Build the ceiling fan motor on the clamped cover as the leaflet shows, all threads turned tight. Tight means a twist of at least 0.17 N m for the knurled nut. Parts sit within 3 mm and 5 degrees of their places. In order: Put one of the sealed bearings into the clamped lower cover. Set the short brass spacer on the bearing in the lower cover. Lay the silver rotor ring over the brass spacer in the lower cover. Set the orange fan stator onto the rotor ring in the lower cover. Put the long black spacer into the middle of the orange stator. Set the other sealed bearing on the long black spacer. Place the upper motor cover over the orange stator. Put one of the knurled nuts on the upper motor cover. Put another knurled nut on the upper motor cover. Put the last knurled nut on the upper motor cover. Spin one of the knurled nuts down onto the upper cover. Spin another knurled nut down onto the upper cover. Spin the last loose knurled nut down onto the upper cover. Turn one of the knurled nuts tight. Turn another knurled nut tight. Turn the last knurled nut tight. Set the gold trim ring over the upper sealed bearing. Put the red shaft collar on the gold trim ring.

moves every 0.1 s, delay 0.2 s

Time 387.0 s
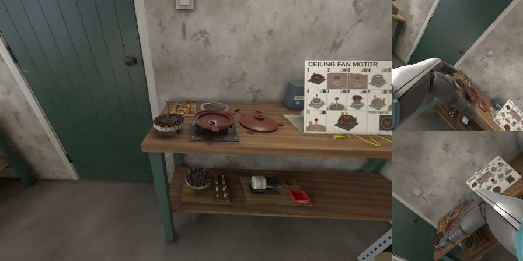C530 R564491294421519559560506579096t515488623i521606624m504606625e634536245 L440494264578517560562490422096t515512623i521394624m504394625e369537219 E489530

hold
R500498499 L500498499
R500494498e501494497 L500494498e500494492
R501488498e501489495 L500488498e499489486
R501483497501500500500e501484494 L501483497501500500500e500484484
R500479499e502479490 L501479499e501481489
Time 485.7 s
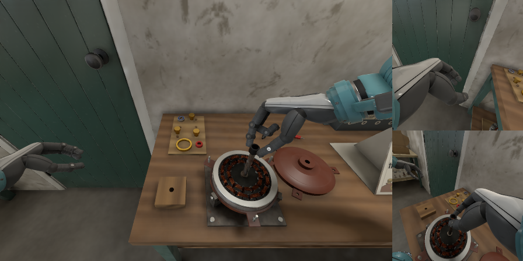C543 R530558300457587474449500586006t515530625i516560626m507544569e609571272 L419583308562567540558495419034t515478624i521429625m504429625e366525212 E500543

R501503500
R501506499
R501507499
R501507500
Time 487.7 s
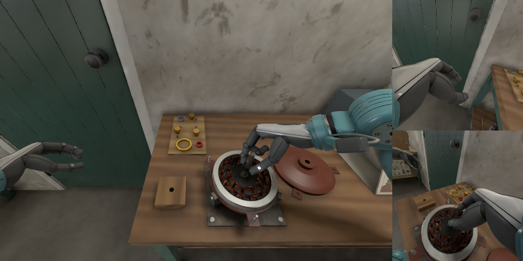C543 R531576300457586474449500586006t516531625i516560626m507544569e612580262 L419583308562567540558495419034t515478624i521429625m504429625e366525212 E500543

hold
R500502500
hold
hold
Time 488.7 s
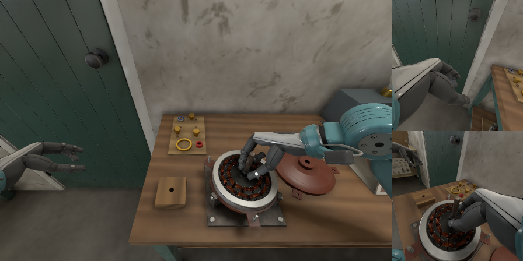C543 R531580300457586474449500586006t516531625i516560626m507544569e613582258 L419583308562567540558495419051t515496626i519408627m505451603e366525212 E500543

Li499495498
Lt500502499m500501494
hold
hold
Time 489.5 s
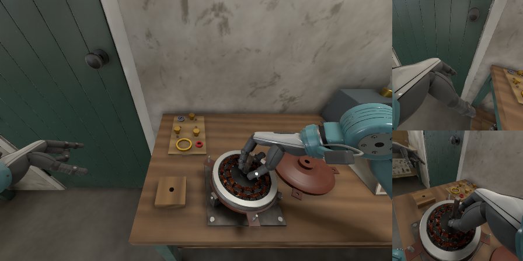C543 R531580300457587474449500586007t515530625i515560626m507544569e613582258 L422583313562568540558495419061t515506624i515403626m506457575e365530218 E500543

R507493504t501498500i500502500 L541498534499500503500t500487487i500503498
R515486509500501500500t500498500i499502500 L541498535499500503500t501488483i500505490
R523482514500504501500t500496499i499506499m500500501 L541499537499500504500t501491487i500510483e530548563
R528482516500507503500i500506499m500500502 L541499538499500504500i501511483e537535562
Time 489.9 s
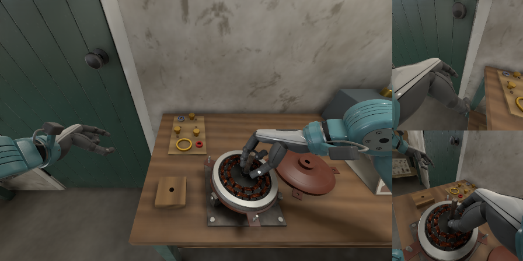C543 R532578301457587474449500586009t516529625i516562626m507544569e613581259 L436583326559571538558495419040t515489616i515411625m506457575e366550235 E500543

R527486516500512504500 L541500539499500503500t499499499i500504496e541525557
R523491515500517505500t499499500m500500502 L541501539499500503500t500492498i500504500m500500498e543518551
R520493513501518506500t499500500m500500502 L540502540499500504500t500499499i500502498m500499500e545511546
R519494512501518506500 L539505540499500504500t501495499i501504497m500500499e545507541
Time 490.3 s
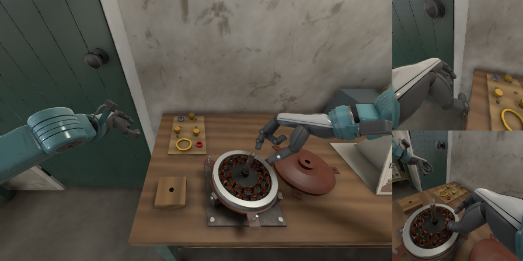C543 R544571309449584482464498593016t516525624i516568625m507544571e619577255 L454583344555575536558497419027t516482607i516422612m506457574e385567266 E500543

R518495512500519506500m500500502 L539508539499500503500t501493498i502508496m500500497e545504535
R518495513500519506500 L538511539499500503500t500502500i500500499m500500501e545502530
R518494512501518506500 L538513538500500503500t500504501e546500526
R518494512501518506500 L536515536500499503500m500500502e545499522
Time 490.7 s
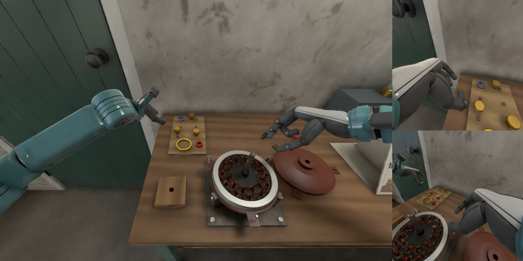C543 R551568315439579498491495599016t515525624i516568625m507544573e622577248 L470586361551579534558498418018t517476605i517429607m506457572e404569282 E500543

R518494512500518506500 L529514530500499502500e539498516
R518494512500519506500 L521511523500500501500i500499500
R517494512500519506500e497506497 L511507512
R517494512501518506500
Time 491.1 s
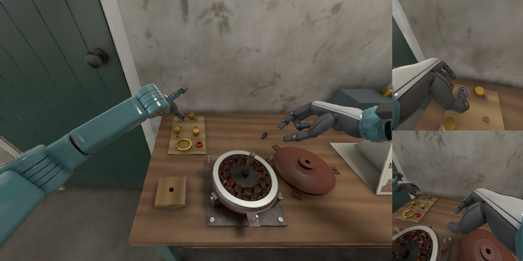C543 R558566320434574513514495599016t515525624i516568625m507544574e622578245 L482591373548581534558499419025t517481606i516425607m506456574e418568288 E500543

R517494512501518506500 L500500501
R517494512500518505500
R516495512500518505500
R514495511500516505500
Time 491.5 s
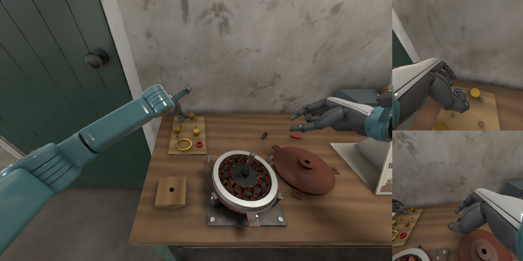C543 R566563327434567534544498590016t515525624i516568625m507544574e621580244 L484592375548581534558499419025t517481607i516425607m506457574e422568290 E500543

R509497506500510503500
hold
R500500500
hold
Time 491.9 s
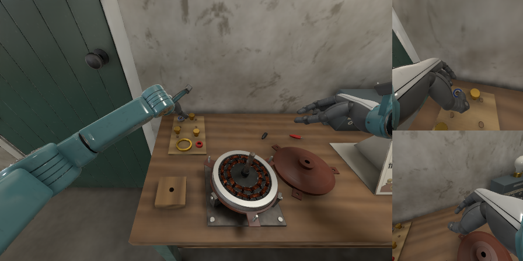C543 R570561330437564543557500582016t515525624i516568625m507544574e620580246 L484592375548581534558499419025t517481607i516425607m506457574e422568290 E500543

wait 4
R499500500
hold
hold
hold
L500508500
L500515500
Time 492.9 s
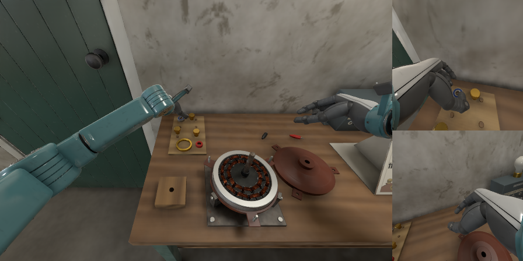C543 R570561330437564543557500582016t515525624i516568625m507544574e620580246 L484592375548581534558499419025t517481607i516425607m506457574e422568290 E500543

L500518500
L500517500
L500516500
L500515500
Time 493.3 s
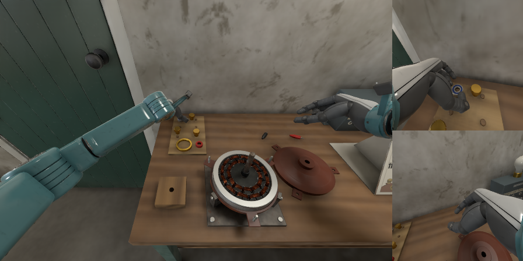C543 R570561330437564543557500582016t515525624i516568625m507544574e620580246 L484598375548581534558499419025t517481607i516425607m506457574e422571289 E500543

L500509500
L500504500
hold
hold
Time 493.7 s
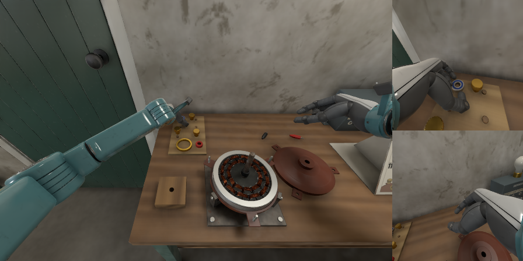C543 R570561330437564543557500582016t515525624i516568625m507544574e620580246 L484602375548581534558500419025t517481607i517425607m506457574e422573288 E500543

Lt500495500i500505501
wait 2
Li501505500
Li501505500
Lt499504500i500505500
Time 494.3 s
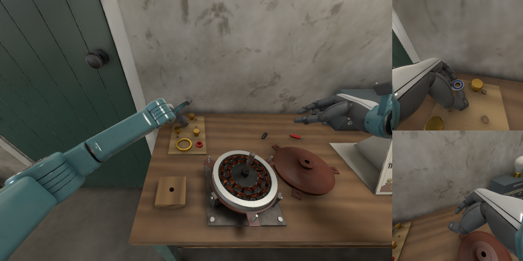C543 R570561330437564543557500582016t515525624i516568625m507544574e620580246 L484602375548581534558500419018t517477607i517430608m506457574e422573288 E500543

Lt500501500i500501500
Lt500498499i500502499m500500499
Lt500496499i500502499m500500497
Lt500496499i500503499
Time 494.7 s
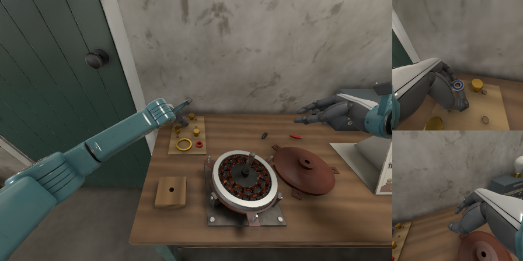C543 R570561330437564543557500582016t515525624i516568625m507544574e620580246 L484602375548581534558499419018t517478606i517433608m506457574e422573288 E500543

Lm500500497
Li501504499m500500497
Lm500500497
Lm500500497
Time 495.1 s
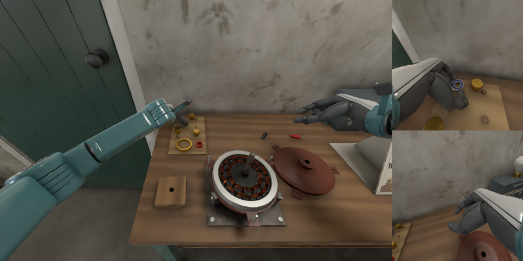C543 R570561330437564543557500582016t515525624i516568625m507544574e620580246 L484602375548581534558500419016t517476606i517433607m506457570e423573288 E500543

hold
L500500500i500504499m500500497
L500492499
L501481498500501501500e497490504
L504468492500504500500i500503499m500499500e493485505
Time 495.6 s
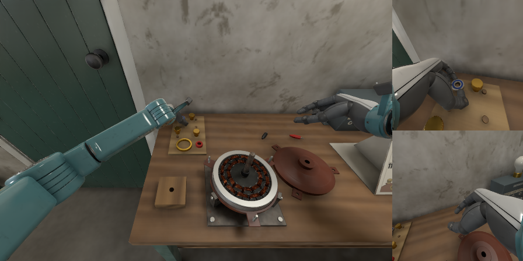C543 R570561330437564543557500582016t515525624i516568625m507544574e620580246 L484602375548581534558499419015t518475606i517433607m506456566e422573288 E500543

L509461486500507500500t499500500m500499501e491484505
L512457481500510500500m500500502e491483504
L513456478500512500500e492482504
L514454476500512500500m500500502e494481504
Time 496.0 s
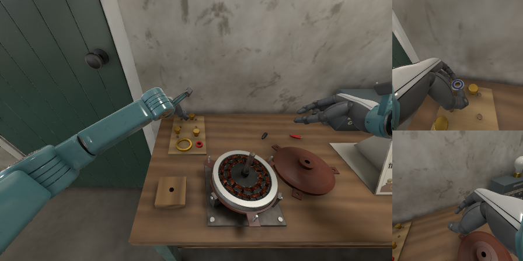C543 R570561330437564543557500582016t515525624i516568625m507544574e620580246 L486591372550581532554500416016t517475606i517433607m506456565e420568289 E500543

L514455475499512500500e496481505
L516457474499514500500e498481505
L517459472500515500500e499482505
L519465469500516500500t500499499e500485504
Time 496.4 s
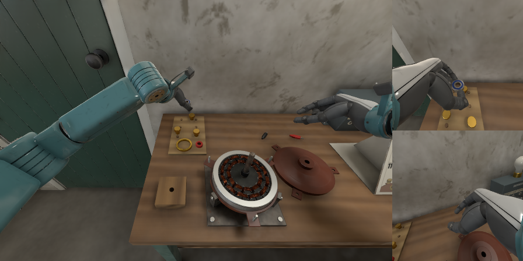C543 R570561330437564543557500582016t515525624i516568625m507544574e620580246 L493570360555581521537500407016t517476607i517433607m506456568e417559291 E500543

L521473466500518500500e501489503
L523481465500519500500e502493502
L523489464500519500500e502497501
L523495464499518499500
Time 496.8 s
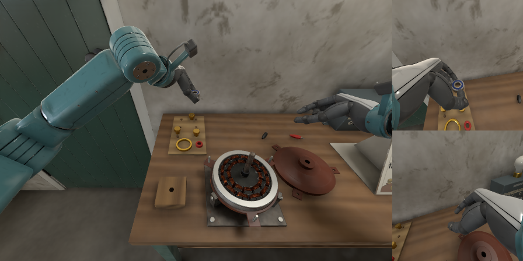C543 R570561330437564543557500582016t515525624i516568625m507544574e620580246 L501556346558581508513500401016t517476606i517433607m506456568e417554293 E500543

L522498464499518499500
L523500464500519500500
L523502464500519500500
L523504464500518500500
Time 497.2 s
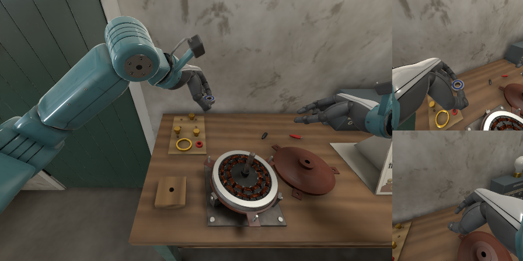C543 R570561330437564543557500582016t515525624i516568625m507544574e620580246 L511554330559581492486500401016t517476606i517433607m506456568e419555293 E500543

L523505465500518500500
L524506464500519500500
L523507464499519500500
L523507465499518500500
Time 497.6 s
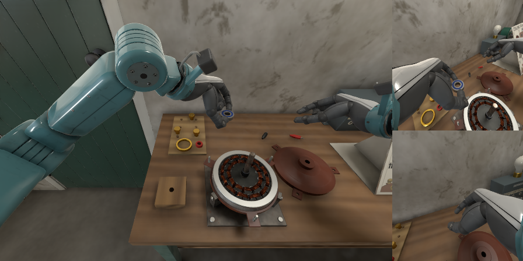C543 R570561330437565543557500582016t515525624i516568625m507544574e620580246 L521556315554581477461500408016t517476606i517433607m506456568e424557294 E500543

L521509468500516499500
L514512478500511499500
L507514488500506500500
L503510496
